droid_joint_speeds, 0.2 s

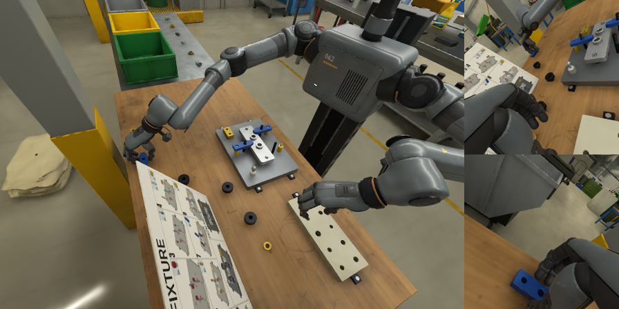R joints 65 39 -64 53 47 -57 58, 795 -281 21, 1 0 -100, 93 -36 1, 30, tips 17 23 124, 26 70 125, 6 70 124, -15 70 121. L joints 28 83 -21 123 98 -60 -14, 521 238 135, 1 0 -100, -57 82 -1, 40, tips 17 -18 124, 26 -75 125, 6 -75 124, -15 -75 121. Torso joints 605. Base. Camera 878 261 626, -45 -46 -76, -77 64 7

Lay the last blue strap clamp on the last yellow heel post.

[-0.01, 0.01, 0.00, 0.00, 0.00, 0.01, 0.00, 0.76, 0.000, 0.014, 0.000, -0.002, -0.019, 0.000, 0.000, -0.016, 0.000, 0.002, -0.019, 0.000, 0.01, 0.00, -0.01, 0.01, -0.01, 0.00, 0.01, 0.58, 0.000, 0.000, 0.000, 0.000, 0.000, 0.000, 0.000, 0.000, 0.000, 0.000, 0.000, 0.000, 0.000, 0.000, 0.000, 0.00]
